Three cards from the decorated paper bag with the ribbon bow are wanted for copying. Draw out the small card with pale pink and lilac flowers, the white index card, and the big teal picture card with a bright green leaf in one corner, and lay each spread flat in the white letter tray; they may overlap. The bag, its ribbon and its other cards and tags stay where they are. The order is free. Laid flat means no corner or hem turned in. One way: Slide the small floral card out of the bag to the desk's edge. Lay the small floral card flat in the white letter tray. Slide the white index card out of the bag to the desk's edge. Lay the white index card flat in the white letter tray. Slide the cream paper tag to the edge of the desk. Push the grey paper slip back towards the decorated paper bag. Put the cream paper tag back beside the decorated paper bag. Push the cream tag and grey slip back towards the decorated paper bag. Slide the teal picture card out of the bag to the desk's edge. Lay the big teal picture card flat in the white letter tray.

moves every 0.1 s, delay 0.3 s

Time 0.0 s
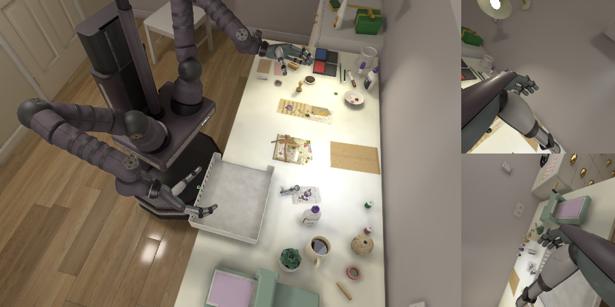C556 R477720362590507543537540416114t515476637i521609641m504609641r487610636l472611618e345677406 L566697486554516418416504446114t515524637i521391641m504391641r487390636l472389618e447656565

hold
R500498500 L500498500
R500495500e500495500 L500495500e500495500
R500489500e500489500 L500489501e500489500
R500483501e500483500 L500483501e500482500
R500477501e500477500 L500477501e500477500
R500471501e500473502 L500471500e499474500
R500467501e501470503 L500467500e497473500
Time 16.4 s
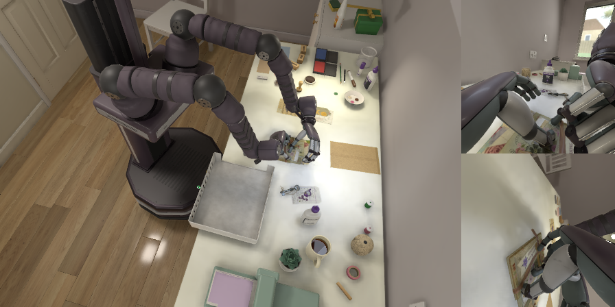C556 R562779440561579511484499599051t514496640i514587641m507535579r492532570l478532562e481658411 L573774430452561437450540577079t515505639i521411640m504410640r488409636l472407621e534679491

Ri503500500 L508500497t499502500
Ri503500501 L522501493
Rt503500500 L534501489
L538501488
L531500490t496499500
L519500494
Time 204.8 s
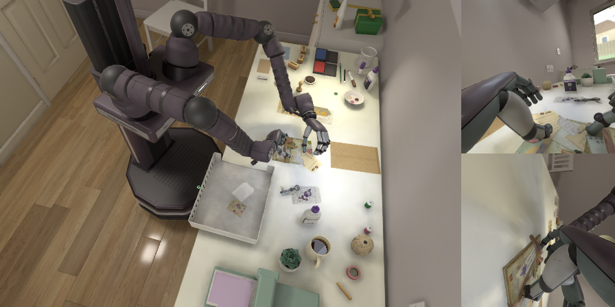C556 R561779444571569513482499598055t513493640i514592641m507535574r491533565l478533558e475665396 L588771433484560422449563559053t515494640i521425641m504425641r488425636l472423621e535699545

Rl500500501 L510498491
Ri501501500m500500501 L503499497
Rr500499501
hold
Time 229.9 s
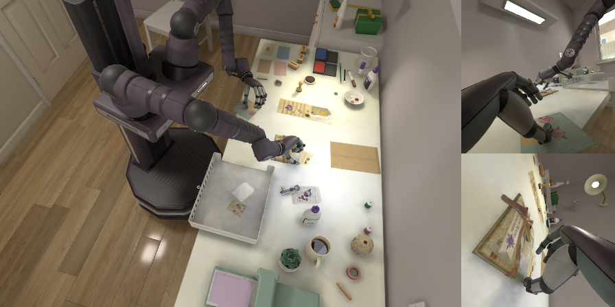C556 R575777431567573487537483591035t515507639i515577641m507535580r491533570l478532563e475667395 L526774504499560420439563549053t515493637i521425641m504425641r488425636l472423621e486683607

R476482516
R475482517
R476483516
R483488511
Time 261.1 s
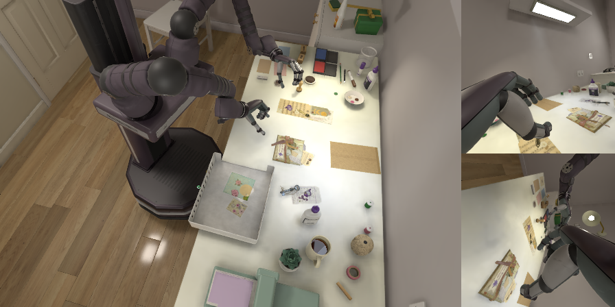C556 R535745450567572482526500597054t516494640i515590641m507535580r491532570l478532562e457629394 L568745512514560421431563536050t515490639i521425641m504425641r488425636l472423621e493663602

hold
hold
R499499499
hold
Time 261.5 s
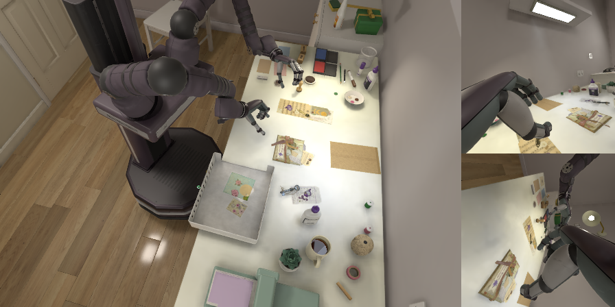C556 R535745450567572482526500597054t516494640i515590641m507535580r491532570l478532562e457629394 L568745512514560421431563536050t515490639i521425641m504425641r488425636l472423621e493663602

hold
hold
hold
hold
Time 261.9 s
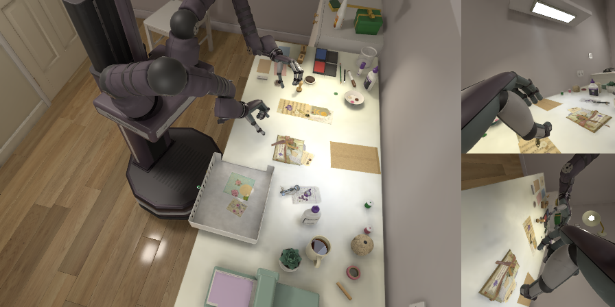C556 R535745450567572482526500597054t516494640i515590641m507535580r491532570l478532562e457629394 L568745512514560421431563536050t515490639i521425641m504425641r488425636l472423621e493663602

done
